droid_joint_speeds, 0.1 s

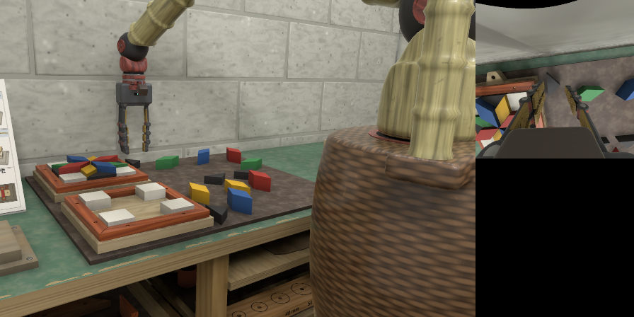R joints -1 58 17 47 0 58 16, 846 21 937, -1 0 -100, -26 -97 0, 47. Torso joints 343. Base. Camera -138 673 1186, 65 -73 -23, -74 -67 5

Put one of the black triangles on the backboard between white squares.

[0.00, 0.00, 0.01, 0.01, 0.00, -0.02, 0.00, 0.64, 0.000, 0.000, 0.000, 0.00]
